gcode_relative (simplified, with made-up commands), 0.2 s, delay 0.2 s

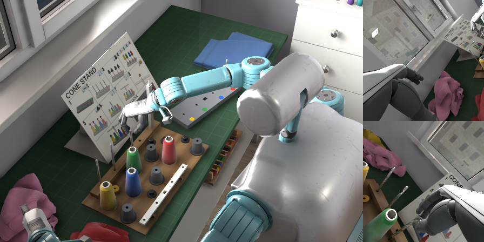R 647 -35 888, 17 10 -98, 85 49 20, 12, tips 15 33 125, 24 60 125, 7 60 125. L 515 460 996, 34 -14 -93, -88 31 -36, 96, tips 15 12 123, 21 -106 124, 4 -106 125. Base. Camera -173 812 2034, 43 -59 -69, -81 -59 0

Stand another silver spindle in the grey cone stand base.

T1 G91 G1 X0.0 Y0.0 Z0.0 A0.0 B0.0 C0.0 S0.0
T1 M100 (thumb) 0.1 2.4 0.0
T1 M100 (index) 0.8 -2.4 0.1
T1 M100 (middle) 0.0 -2.5 0.0
